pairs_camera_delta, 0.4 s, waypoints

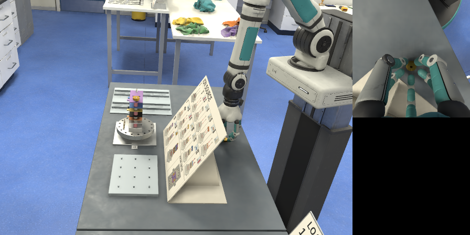R 200 75 1435, -8 86 50, 2 50 -86, 34, tips 0 -25 147, 24 -8 146, 14 20 146, -15 20 146, -23 -8 146. Base. Camera 793, 8 -86 -50

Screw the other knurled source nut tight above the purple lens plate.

position x=+0 y=+8 z=+6 rotation rx=+0.0 ry=-0.1 rz=+0.1 grip=+1 thumb thumb_x=+0 thumb_y=+0 thumb_z=+0 index index_x=+1 index_y=+0 index_z=+0 middle middle_x=+0 middle_y=+0 middle_z=+0 ring ring_x=+1 ring_y=+1 ring_z=+0 little little_x=-1 little_y=+0 little_z=+1 | base forward=+0 left=+0 turn_left=+0.0
